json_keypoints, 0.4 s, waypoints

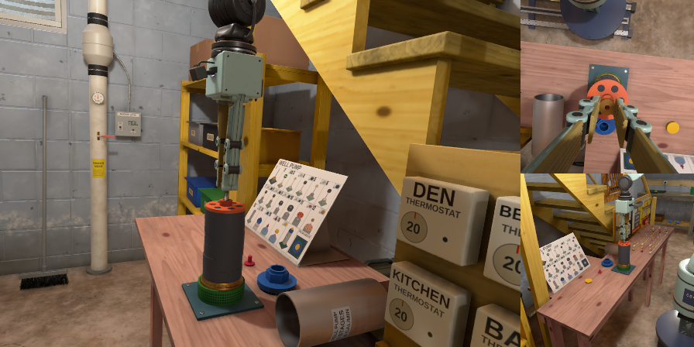R 176 -505 269, 0 0 -100, 100 0 0, 25. Camera -472 -287 386, 90 -41 -15, -40 -91 7
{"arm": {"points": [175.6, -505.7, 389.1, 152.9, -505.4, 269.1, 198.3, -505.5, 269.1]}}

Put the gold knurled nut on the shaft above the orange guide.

{"arm": {"points": [175.5, -505.6, 371.1, 157.3, -505.4, 251.1, 193.9, -505.5, 251.1]}}
